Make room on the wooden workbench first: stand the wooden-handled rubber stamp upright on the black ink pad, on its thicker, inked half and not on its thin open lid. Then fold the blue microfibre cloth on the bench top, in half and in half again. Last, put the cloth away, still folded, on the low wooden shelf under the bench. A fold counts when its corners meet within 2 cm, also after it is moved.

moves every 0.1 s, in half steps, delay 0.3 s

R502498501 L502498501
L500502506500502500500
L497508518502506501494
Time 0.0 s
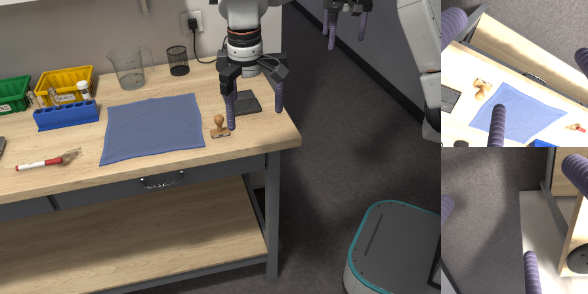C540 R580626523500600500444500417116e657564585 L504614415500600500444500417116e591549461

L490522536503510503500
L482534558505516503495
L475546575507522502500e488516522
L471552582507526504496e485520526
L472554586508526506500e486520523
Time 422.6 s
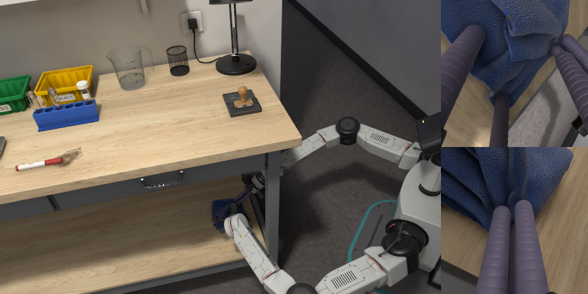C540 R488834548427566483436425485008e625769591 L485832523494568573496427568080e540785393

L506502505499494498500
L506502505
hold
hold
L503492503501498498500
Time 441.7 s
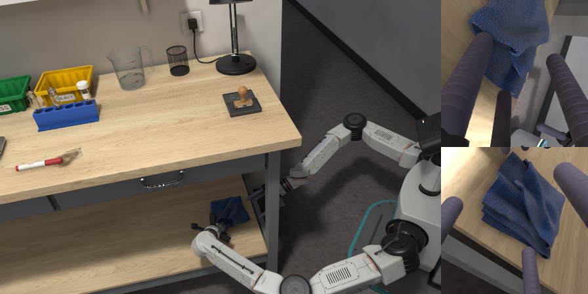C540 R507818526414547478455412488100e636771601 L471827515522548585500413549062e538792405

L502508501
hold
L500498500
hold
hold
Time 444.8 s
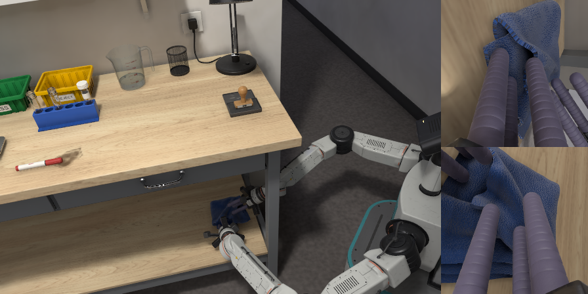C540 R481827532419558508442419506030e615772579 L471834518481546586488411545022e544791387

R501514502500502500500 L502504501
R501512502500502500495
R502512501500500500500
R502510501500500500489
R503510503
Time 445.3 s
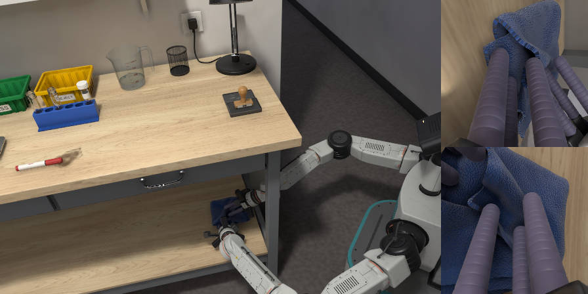C540 R478832533422561512439421509029e612774572 L472834518481546586488411545022e544791387

R503508503500500500493
R503510503
R503508503502500499496
R506508505
R504508505
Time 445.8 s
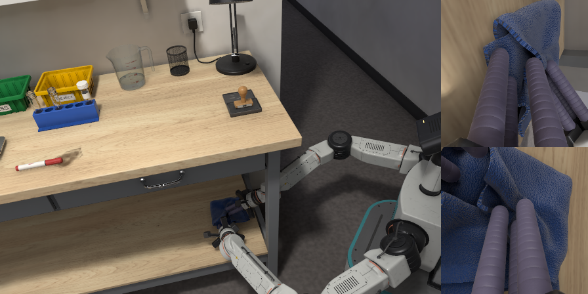C540 R478834533422561512440421510012e612775573 L472834518481546587488411545022e544792387

R504510505499500498495
R504510505499502498495
hold
hold
hold
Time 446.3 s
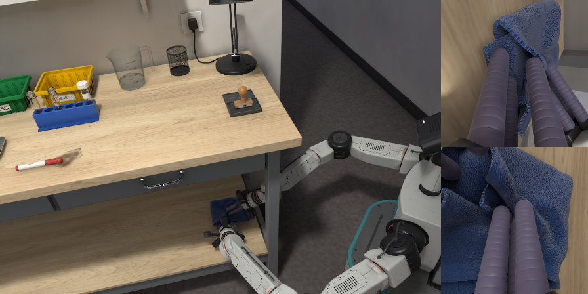C540 R478834533421561511440420509009e612775573 L472834518481546587488411545022e544792387

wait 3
R504502505
R506496506501500498500
R510490505501498498500
R511486503499496498500
R513486502500490500500
R515488500500484500500
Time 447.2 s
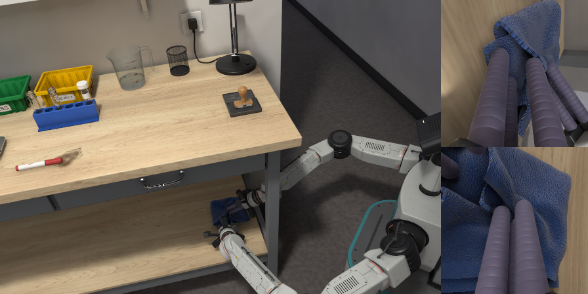C540 R479833534422561512440421509008e612774574 L472834518481546587488411545022e544792387

R517490501500478500500e523506535
R518490499500478500500e525510534
R515492500498482501500e518504526
R510494499500488500500e510500514
hold
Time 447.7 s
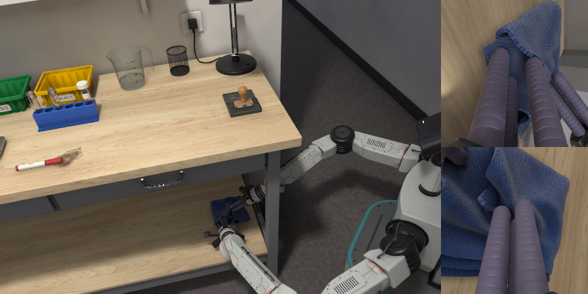C540 R483831534421561502439421501008e616773580 L471834518481546587488411545022e544792387

R502498499500500500490
hold
hold
hold
hold
hold
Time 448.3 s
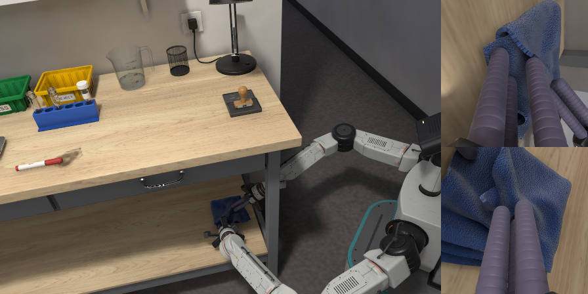C540 R485830534421561496439421497008e619773584 L472834518481546587488411545022e544792387

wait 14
R504498501500496500500
R506500500500490500500
R512500498498484501500
R516502499498480501500
R519502500500478500500
R518504499500476500500
R512502498500482500500
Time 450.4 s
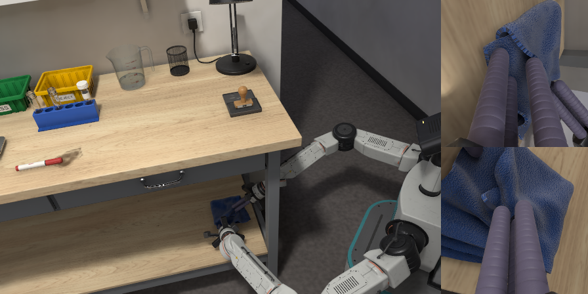C540 R486830534422561491439421492008e621773586 L472834518481546587488411545022e544792387

R508500500500488500500
hold
hold
hold
hold
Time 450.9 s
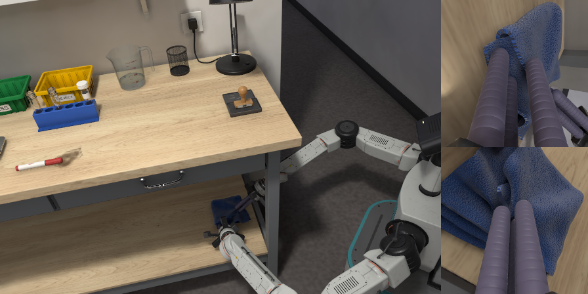C540 R489831534424561477441421482008e625774590 L472834518481546587488411545022e544792387

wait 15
R502492499500496500500
R499484498500492500500
R498476499500490500500
R498474499500490500500
R498476499500490500500
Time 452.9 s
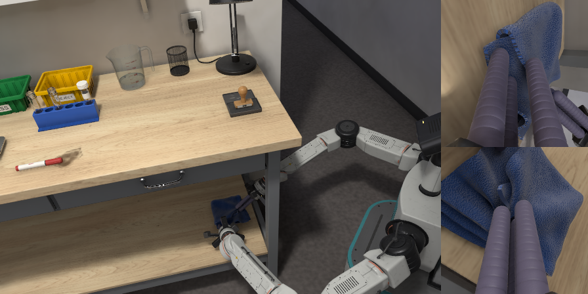C540 R490830534425561475442421480008e625773591 L472834518481546587488411545022e544792387

R499480498498492501500
hold
R500496500500498500500
hold
hold
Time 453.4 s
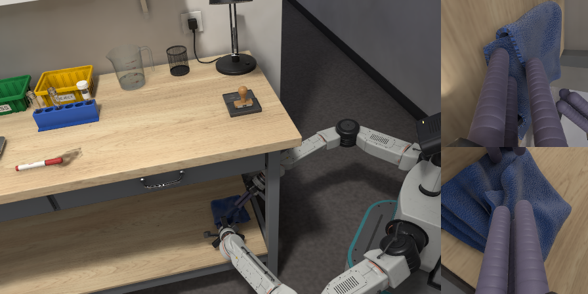C540 R489824533427561469444421476008e625772591 L472834518481546587488411545022e544792387

hold
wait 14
R506494498500504500510
R511492495499508502540
R517488488499512504540e507498508
R523488485499516502540
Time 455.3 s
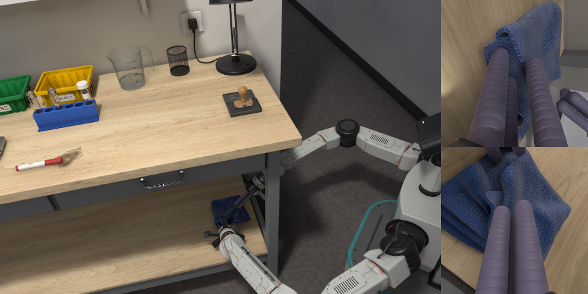C540 R489824533428561469444421476008e625772591 L472834518481546587488411545022e544792387

R524484482499520504537
R526484482499520504534
R521486485499516504500
R512488492499510502500
hold
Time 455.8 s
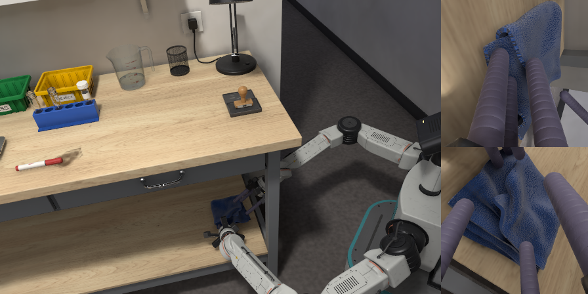C540 R493822530422559478443419483087e627769593 L472834518481546587488411545022e544792387

R502496499
R502498499
hold
hold
hold
R511498501499500502500 L503494497
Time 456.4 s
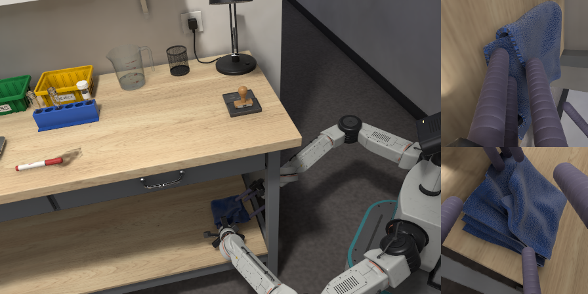C540 R496819528420557484444418489100e628769593 L472834518481546587488411545022e544792387

R521496502499498504500 L505486494498502499504
R531492505500498506500 L506480494498508499500
R537490505498496507500 L511478497499514496512
R542492506498496507500 L516482499500522494500e493514519
R539494505498496507500 L521486502500530492508e490520530
R532494503498496507500 L523488501499534490500
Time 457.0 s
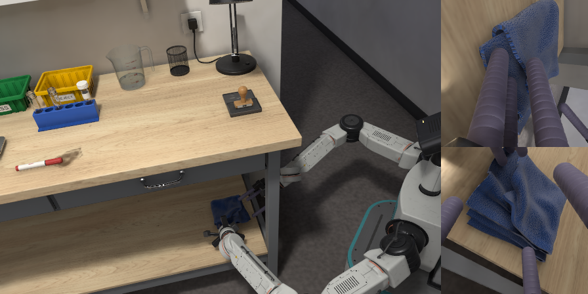C540 R500819528418555483446417488100e631769597 L472832517483547586489412546026e544790386

R523494501499496504500 L523486501499534490509
R513496500 L525488501499534490500
L525488501500534492506
L523488499500532492500
L518488499500528492500
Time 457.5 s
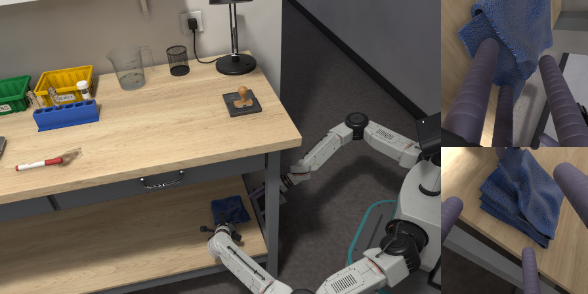C540 R510818529416550479451413488100e639772603 L478829517511548587495413549052e542793394

L515492500498520494500
L509494501499512496500
L506496500
L502498499500502500503
hold
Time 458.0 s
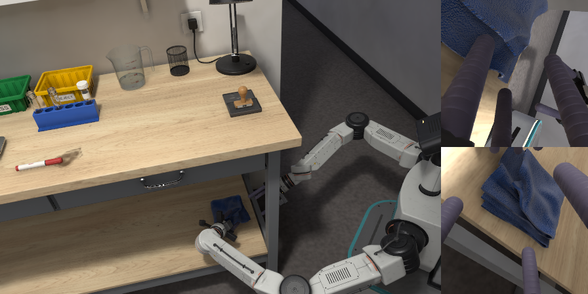C540 R510818529416550479451414488100e640772603 L483826517537546581501413549058e538793406

hold
hold
hold
hold
R497510503500498500486 L507490502499496502500
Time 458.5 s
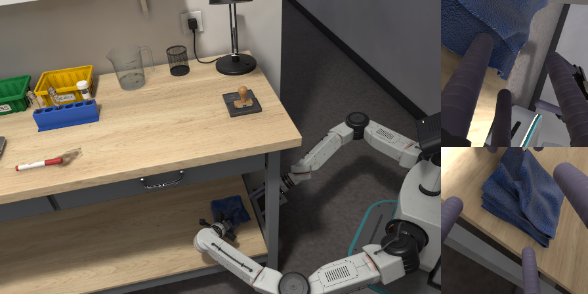C540 R510818529416550479451414488100e640772603 L483826517540546579502413549061e537793408

R489524505500498500461 L512486505499492502497
R483536505501498498500 L511492507497484505500
R480544504501498498460e486524490 L509500510494476508500
R480544504501496498464e483528486 L507502510495470510500
R481544506501496498480 L508504512493468512500e518494449
R485532505499498498500 L507504510493466512500
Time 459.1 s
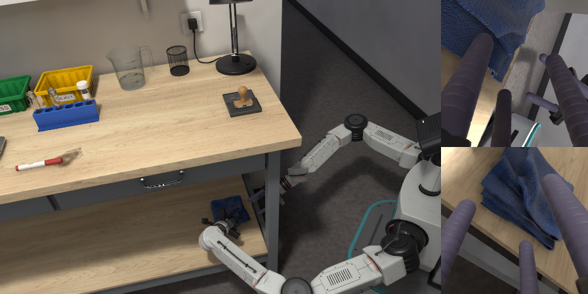C540 R507824530417551478450414486061e638774602 L485825519531549582500414551058e538792402

R492528500 L507506510493466512496
R494514500 L507500510493468512500
R496514499 L509504508495470510500
L506510506496478507500
R500500500 L503518503497488505500
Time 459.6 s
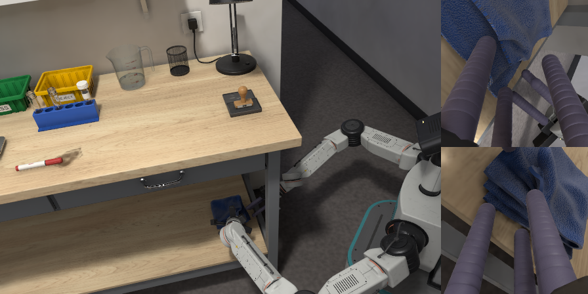C540 R503834531419553476449415485037e635779600 L487827522499556583493417556054e543788388

L502520501499494502500
L502518499
L500518500
L500514500
R498500499 L500508500
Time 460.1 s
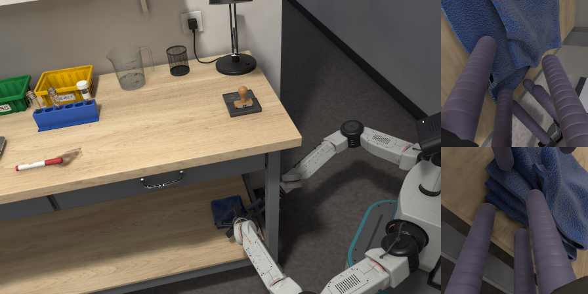C540 R502835531419553476449415485037e634781599 L488831523484558580488418556054e544785385

R496500499500502500500
R493500498
R491500497
R489500497501502502500
R489500499
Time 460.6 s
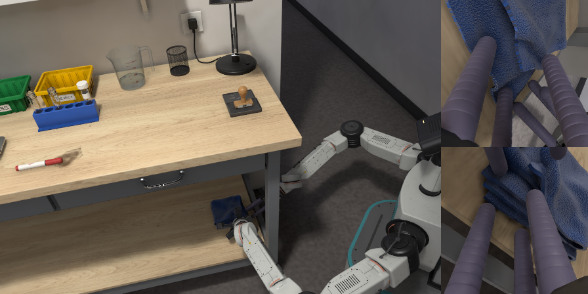C540 R502835531419553477449415486037e634781599 L488833523484557581488418556054e544786385

R491500499498502501500
R489500499498504501500
R489500499500504500500 L502504499
R489500497
R493500496
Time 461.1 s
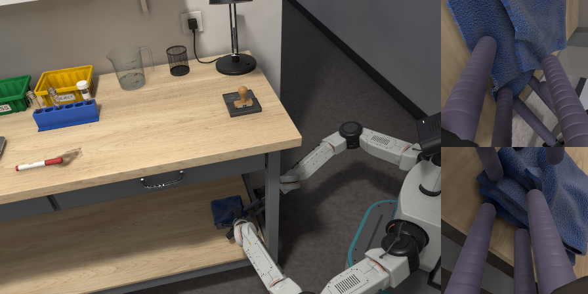C540 R500835531418553478449415487037e632781597 L488833523484557581488418556053e544786385

R495500497
R496500501501502502500
hold
hold
L500504500499502496500
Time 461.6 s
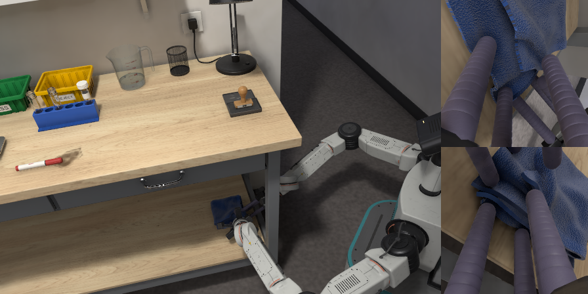C540 R498835530418553480448415487037e631781596 L488833523484557581488418556053e544786385

R500502500 L499502498500504492500
L499500496501506483500
L499498496503508476500
L501496496504508472500
L501498496502508472500
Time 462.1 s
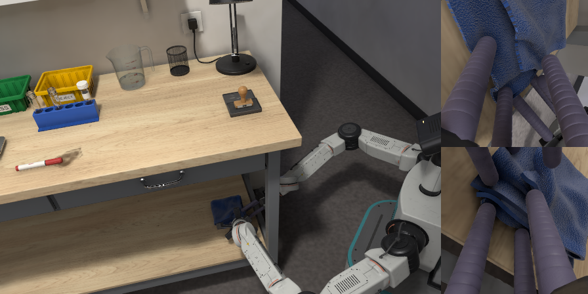C540 R497835530417553480449415487037e631782596 L488833523488557581486418556053e544786386

L501498498502506480500
L502498499502504487500
R500500500500500500500
L504502501499502496500
hold
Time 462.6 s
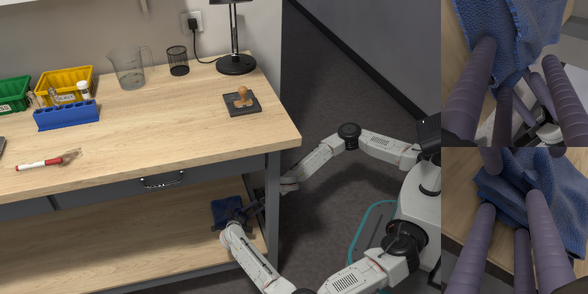C540 R497835530417553480449415487037e631782596 L487832522505555583472421554053e542788390

hold
R504494501 L502502499
R511486501500500500512
R515474500500502500500
R518466497500504500532
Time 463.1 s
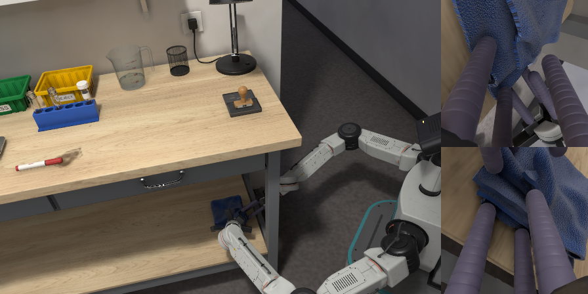C540 R498835530418553480449415487037e631781596 L487831522507555583471421554053e542788390

R519462494500504500500
R517460493500504500518
R515464493500504500500
R513474494
R506486498
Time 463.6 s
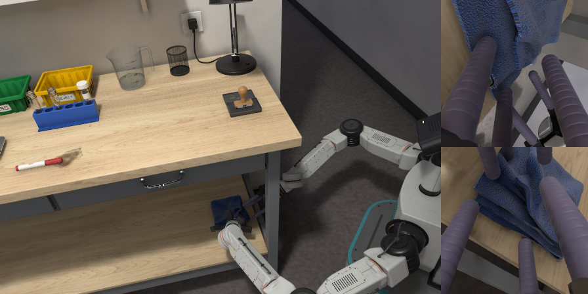C540 R502828529417553482448415489075e633777598 L487831522507555583471421554053e542788390

hold
hold
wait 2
R502498499 L502492499e501508502
R502498499500502500480 L502484499499500502511
L496482501500500508500
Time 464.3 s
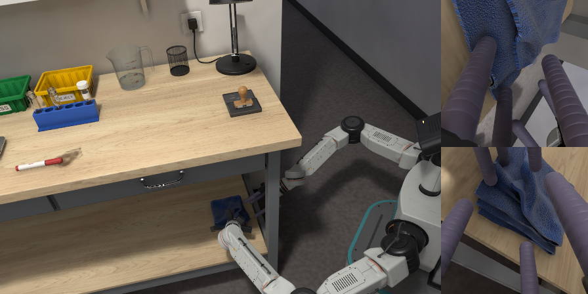C540 R504823529417553483448415489080e633774599 L487831522507555583471421554053e542788390

R500496500501500502460 L490482503501498516526
L489488503501496525500
R502498499500500500467 L484490503501494529516
L484492501502494527500
R500498500500500500486 L488494502503496522500
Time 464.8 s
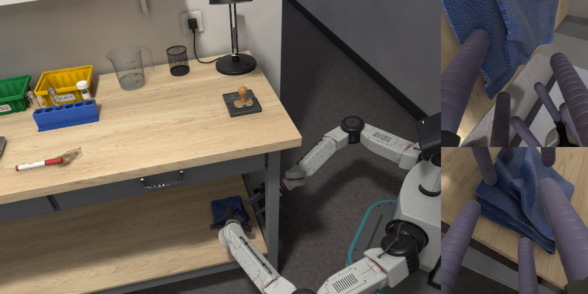C540 R504823528417553484448415489053e633774598 L486829522503555583475420554081e542788389

R492500502502498501500 L494508502500498515500
R484500503509496501500 L498516501500498508500
R471502502518494503500e475494480 L500518500
R459504504522494504500e468494472 L500512500500500500507
R454504506524492503500e467488466 L502506501500498500500
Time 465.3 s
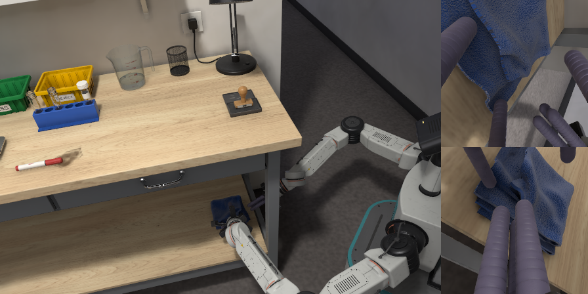C540 R503823529417553484448415489009e633774598 L483828523488553584491415553097e543787387

R454502506526492504490 L505502503498498501513
R457508503524494503500 L505504503498498501500
R461510502518496503500 L505504503
R469512501511496503500 L505502503499498498500
R479516498
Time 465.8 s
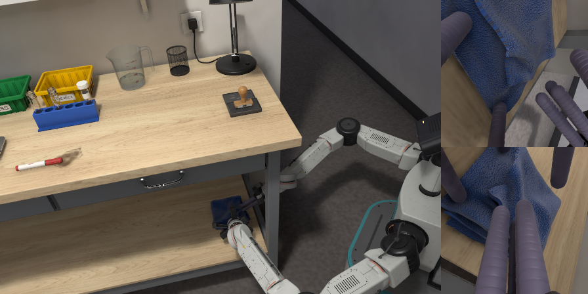C540 R492825530416553489452418468009e625771591 L483830523486553584492415552109e544788386

R487516498
R491514499
R496512499
R500512500
R501510502
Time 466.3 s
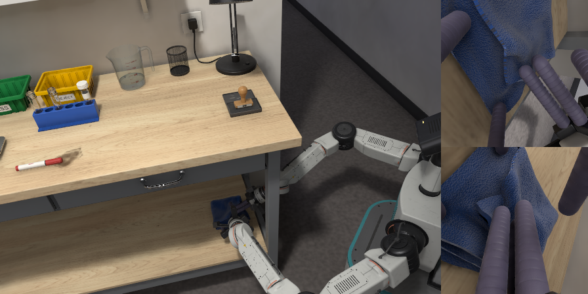C540 R484829530416553492454421459008e619771584 L483830523485553584491415552109e544787386

R500508500
hold
hold
hold
hold
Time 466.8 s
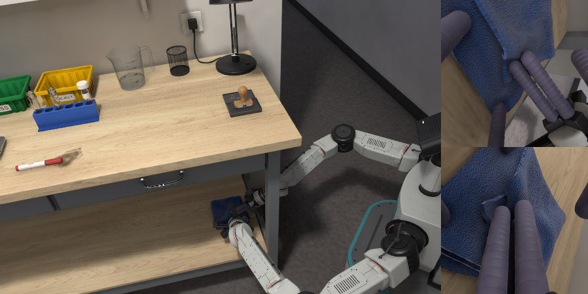C540 R483833529416553491454421459008e619774583 L483830523485553583491415552109e544787386

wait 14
R502500499498500499500
R504502499493500498500
R508502500491500497500
R511504497491500497500
R513504496491500497500
R513504496491500497500
R515504495493500498500
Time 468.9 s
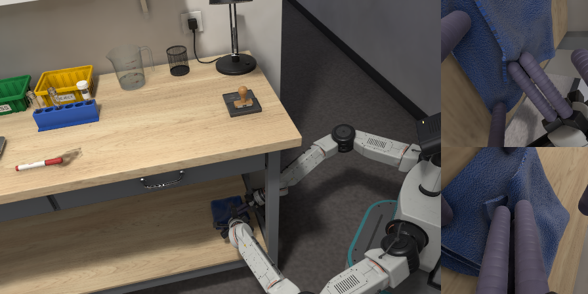C540 R484833529416554490453420463008e619774584 L483830523485553584491415552109e544787386

R515504495495500497500
R516504497495500497500
R517504495495498497500
R517504495495498497500
R518504497495500497500
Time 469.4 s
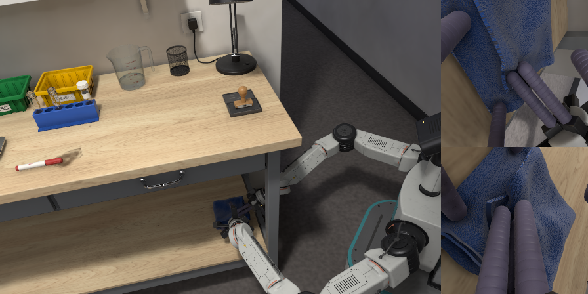C540 R487834528417554486452418469008e621775587 L483830523485553584491415552109e544787386

R515504495495500497500e506508506
R513504496e503508503
R511504497e503504503 Le501508502
Re498504499
hold
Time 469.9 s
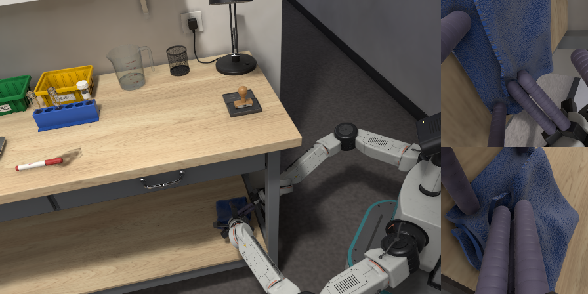C540 R490834528418554483451417472008e624776589 L484830523485553584491415552109e544787386

hold
hold
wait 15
R506496498
R508488500
R511478501
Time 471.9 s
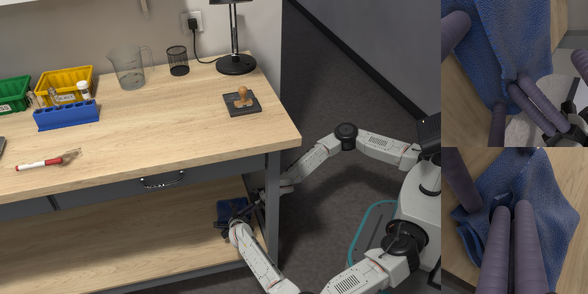C540 R491834527418554483451417472008e624777590 L484830523485553584491415552109e544788386

R511472503499500498508
R522474504
R535480504500500500517
R540480507496502501500
R537480505492504500540
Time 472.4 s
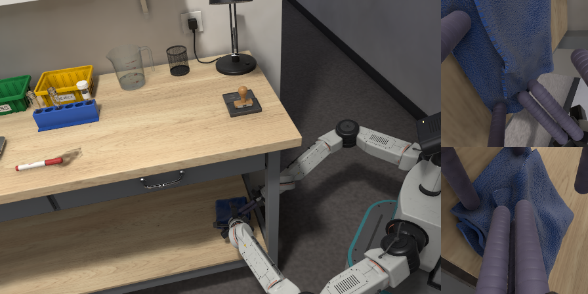C540 R494829528419555483450418473009e625773591 L484830523485553584491415552109e544788386

R535480504485510500500
R530478501483512499538
R523484499485510500500
R512488498490508501500
R506496500
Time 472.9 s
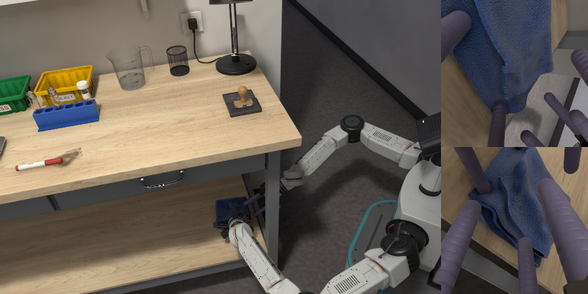C540 R504824529418554483449416482070e632772598 L484830523485553584491415552109e544788386

Re500510500
hold
hold
L500494500
L500486500498500501497
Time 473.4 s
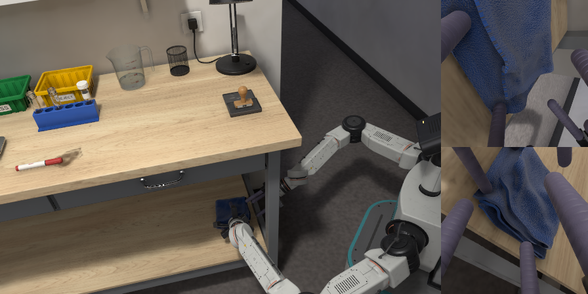C540 R506823529417553484448415490080e635774600 L484830523485553584491415552109e544788386

L501478498496502499500
L505472494493506498487
L508472491487510498500
L511478488480514498489
L512482486479514498500
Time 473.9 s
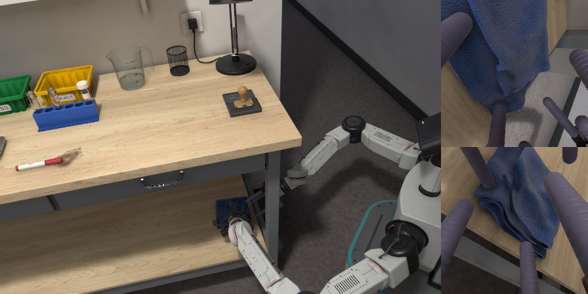C540 R506822529417553484448415490080e635774600 L484827523486555582492416554101e543787386

L510484486479514498497
L508486491483512499500
L506492494489506499500
L503496497496502499500
hold
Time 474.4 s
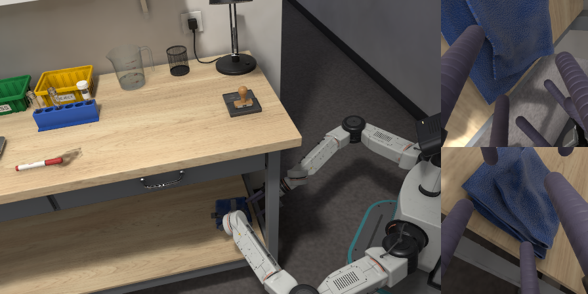C540 R506822529417553484448415489080e635774600 L486822520497568573498427568080e541782390

hold
hold
L494500506501502498489
L485504513504502493462
L475510520509502487500
L466514525512504484460
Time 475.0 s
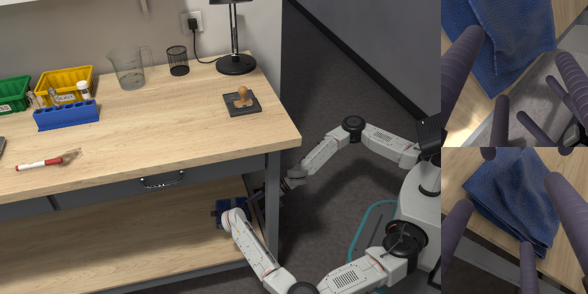C540 R506822529417553484448415489080e635774600 L487822519498571571498429571080e540780391

L463518528512504484460
L464518526512502484472
L476520518507502489500
L488524510505500494500
L497522503
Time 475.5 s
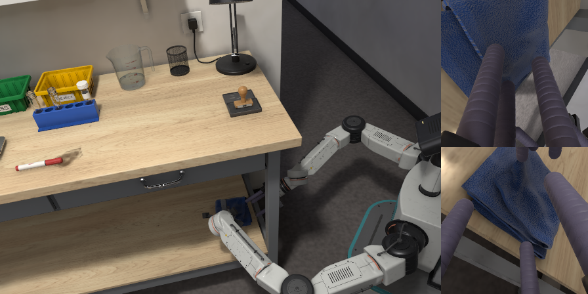C540 R506823529417553484448415489080e635774600 L479825525509564576492425565023e537785402

L500520500
L500516500e500516508
L502516499499500502514
L507506502500500506500
L511498503500500513528
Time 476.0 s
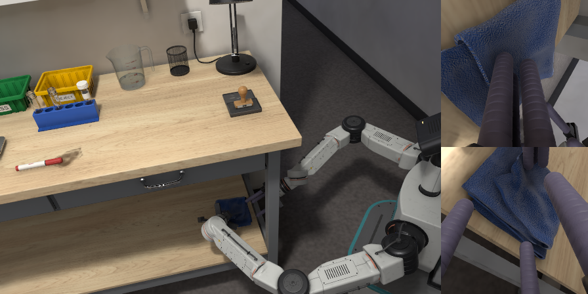C540 R506822529417553484448415489080e635774600 L475832527514560579487422562011e536789408

L516496504500500513500
L513498502499500511520
L516500504500500506500
L515502502499500504514
L516500505499500502500
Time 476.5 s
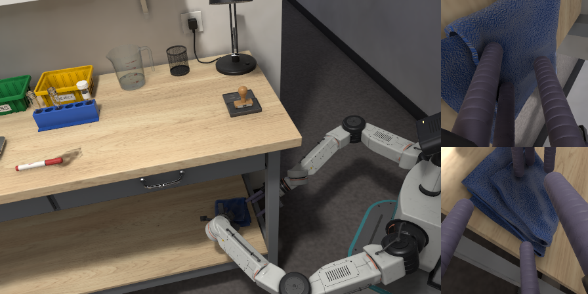C540 R506822529417553484448415489080e635774600 L477832528509561579493421561038e537790405

L513500502497500503515
L516498505
L516500504498500501515
L518500505
L515500502498500501515
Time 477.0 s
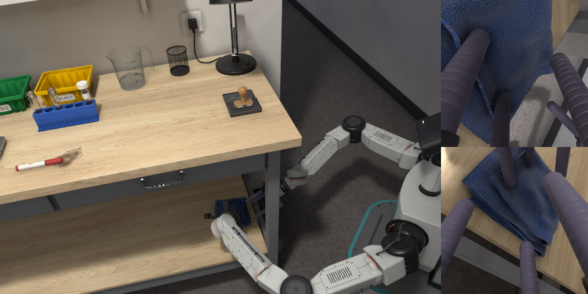C540 R506822529417553484448415489080e635774600 L481831529506561579497421561079e538789402

L516498505
L513500502500500500508
L514500504
L511502501
L509502501
